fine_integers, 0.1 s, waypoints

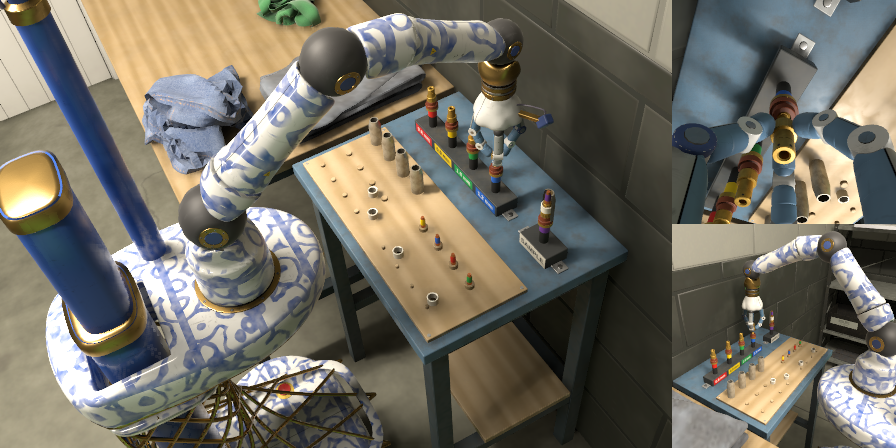R 596 -28 122, 0 1 -100, -100 3 0, 16, tips 0 -16 146, 14 8 146, -14 8 146. Base. Camera 1 -877 1101, 19 65 -74, 89 -43 -14
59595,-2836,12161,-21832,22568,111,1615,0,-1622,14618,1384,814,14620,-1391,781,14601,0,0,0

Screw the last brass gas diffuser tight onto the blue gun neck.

59508,-3016,11561,-21792,22592,102,153,0,-1098,14411,767,442,14292,-777,449,14293,-20,-9,-6
